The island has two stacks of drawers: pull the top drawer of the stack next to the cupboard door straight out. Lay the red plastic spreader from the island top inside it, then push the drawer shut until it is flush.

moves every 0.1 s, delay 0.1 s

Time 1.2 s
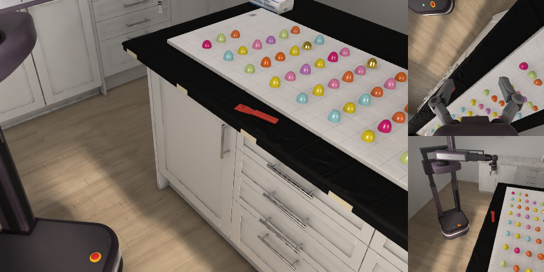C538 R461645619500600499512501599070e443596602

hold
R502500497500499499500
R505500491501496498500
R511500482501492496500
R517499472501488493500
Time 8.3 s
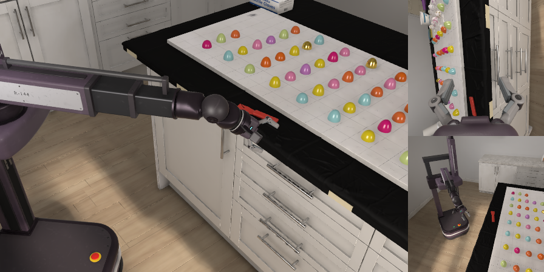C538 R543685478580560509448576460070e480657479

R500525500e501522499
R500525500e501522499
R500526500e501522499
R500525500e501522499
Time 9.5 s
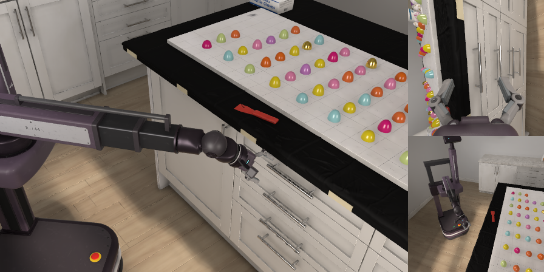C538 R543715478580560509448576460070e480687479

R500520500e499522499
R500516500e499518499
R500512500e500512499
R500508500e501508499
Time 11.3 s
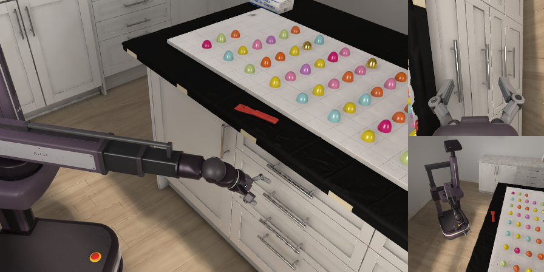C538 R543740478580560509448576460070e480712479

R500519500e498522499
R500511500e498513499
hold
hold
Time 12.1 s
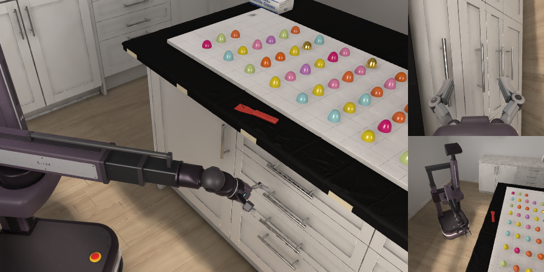C538 R544746479581558509449577460070e481718480

R526500522
R532499526501499500500
R534499528
R533499528
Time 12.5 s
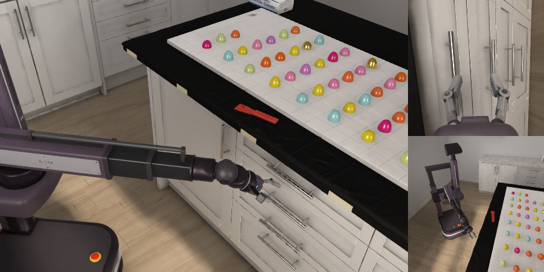C538 R557746490581558511450577460046e493718488

R529499525
R523499519
R516499513500500499500
R510499508
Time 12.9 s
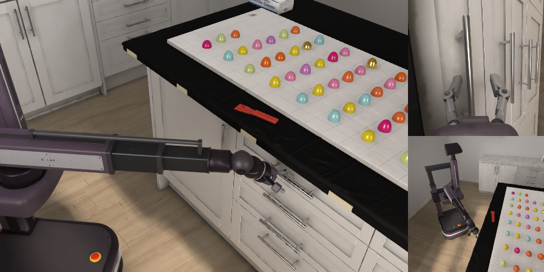C538 R568746499581558510450577460046e504717496

R504500504
hold
hold
R500500500501500500460
R500500500501500500460
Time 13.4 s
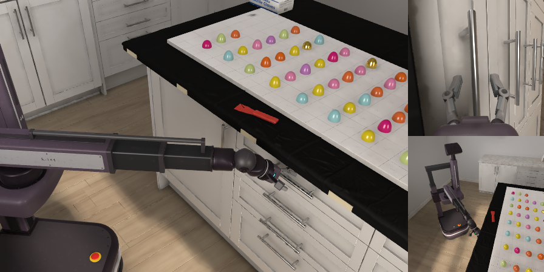C538 R569746500581558510450577461046e505717496

R500500500500500500460
R500500500500500500461
hold
hold
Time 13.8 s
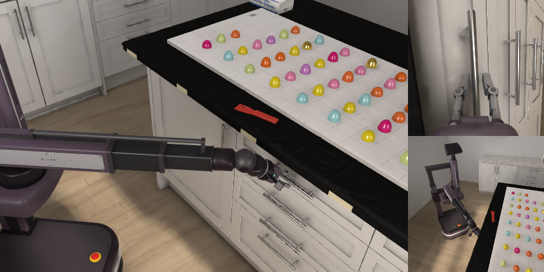C538 R569745500581557511450578461011e505717496

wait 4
R498501498
R495501496
R490501492
R485501487
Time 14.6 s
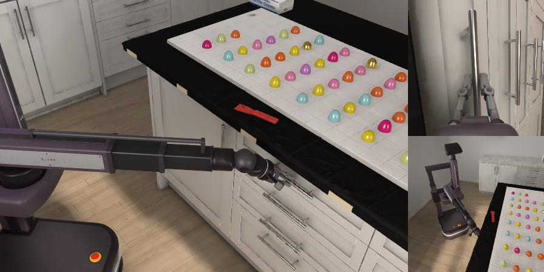C538 R568745499581557511451578461011e504717496

R477501481
R471501477
R470501475
R471501476
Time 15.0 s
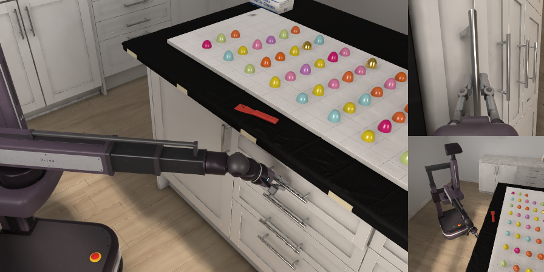C538 R560745493581557511451578461011e495717489

R468501474
R466501472
R464501470
R463501470
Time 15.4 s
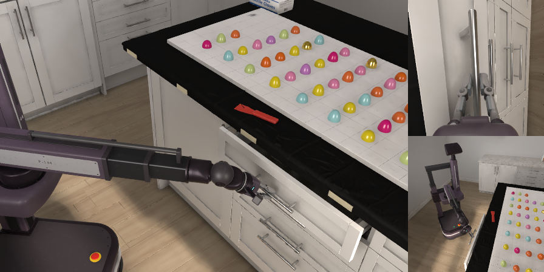C538 R547745482581557512451578461011e481717480

R463501469
R464501470
R465501470
R466501471499501500500
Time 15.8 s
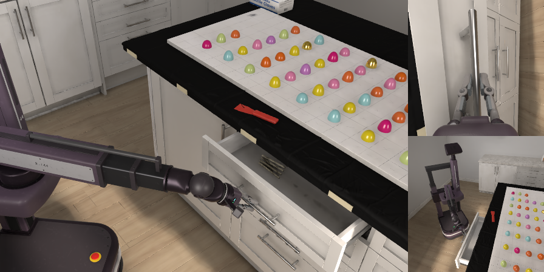C538 R531745470581557512451578461011e466717470

R468501473
R470501475
R474501477
R477501480
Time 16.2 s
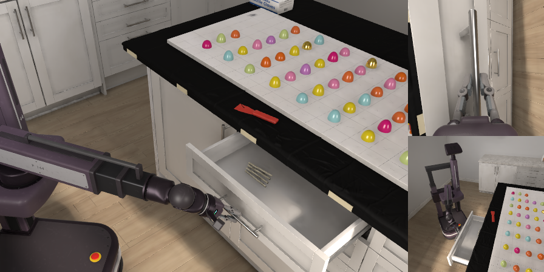C538 R518745460581557511451578461011e455717463

R481501483
R485501486
R490501490
R493501493500501500535
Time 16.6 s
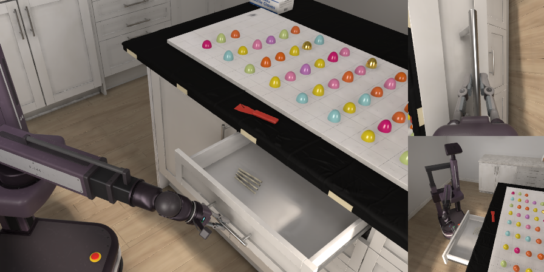C538 R511745454581557511451578461011e449717459

R496501495
hold
hold
hold
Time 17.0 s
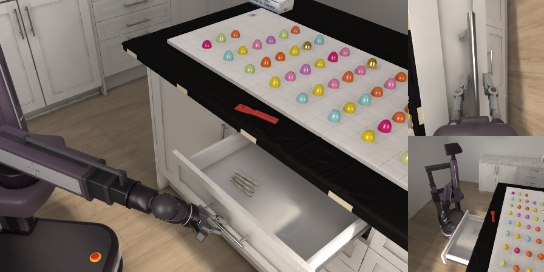C538 R509745453581558511450577461034e448717458

hold
R499501499
R494501495
R489500491
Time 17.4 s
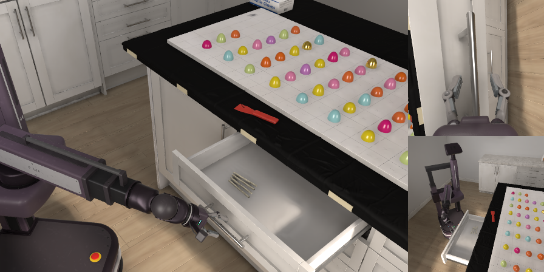C538 R509746452581557511450578461046e447718458

R486499489
R487500489
R492500494
hold
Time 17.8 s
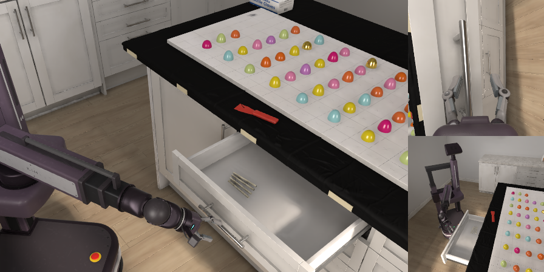C538 R503746448581557511450578461046e442718455

hold
hold
R500498499
R500493499e500493499
R500487500e500486500
